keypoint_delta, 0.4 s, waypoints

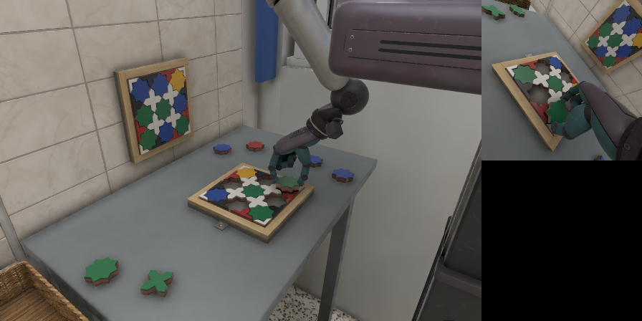R 112 399 659, 0 100 0, -97 0 23, 27, tips 15 18 124, 16 75 125, 6 45 63, -10 42 56, -22 41 51. Base. Camera 449, 0 47 89, 100 1 0

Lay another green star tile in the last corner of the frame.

R500507500486501504515501497t501515497i501485497m500500500r500499500l501499501
